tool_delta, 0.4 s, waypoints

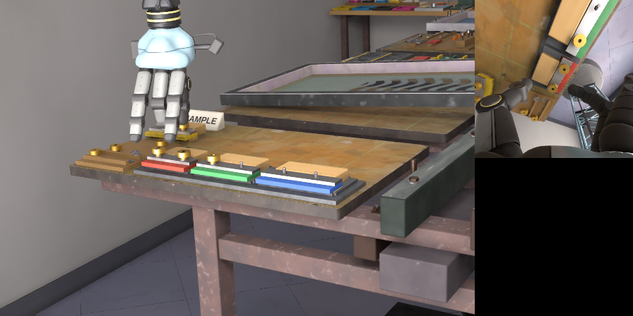R -136 337 1407, 1 100 3, -20 3 -98, 67, tips 0 -54 176, 30 125 157, 0 36 164, -30 124 157. Base. Camera 431, -2 28 96, 100 6 0

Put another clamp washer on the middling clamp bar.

R476487502500500500472t500517483i500500500m500488496r500500500 B500500500
